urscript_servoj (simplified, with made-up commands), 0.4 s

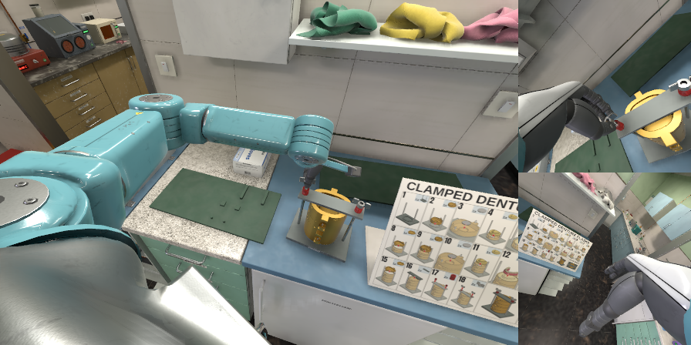R joints 68 107 -14 110 110 -99 15, 251 -468 548, 0 0 -100, 100 1 0, 96, tips 15 -12 123, 21 106 124, 4 106 125. L joints 74 45 -81 115 40 -93 92, 481 217 216, 0 0 -100, -91 -42 0, 8, tips 15 -34 124, 24 -55 125, 6 -58 125. Torso joints 486. Base. Head 40 44. Camera 86 53 637, 55 46 -70, 64 -77 0
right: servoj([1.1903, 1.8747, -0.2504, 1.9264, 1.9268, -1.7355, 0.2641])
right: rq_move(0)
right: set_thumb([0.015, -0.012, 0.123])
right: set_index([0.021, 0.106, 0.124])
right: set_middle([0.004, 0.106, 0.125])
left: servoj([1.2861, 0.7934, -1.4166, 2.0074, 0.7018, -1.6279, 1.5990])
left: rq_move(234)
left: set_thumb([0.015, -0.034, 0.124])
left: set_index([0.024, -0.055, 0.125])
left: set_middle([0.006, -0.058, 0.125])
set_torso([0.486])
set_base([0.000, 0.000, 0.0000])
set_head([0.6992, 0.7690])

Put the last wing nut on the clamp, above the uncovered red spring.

left: servoj([1.2793, 0.7831, -1.4299, 2.0013, 0.6799, -1.6357, 1.6013])
left: rq_move(255)
left: set_thumb([0.015, -0.045, 0.121])
left: set_index([0.023, -0.051, 0.123])
left: set_middle([0.006, -0.051, 0.122])
set_base([0.000, 0.000, -0.0001])
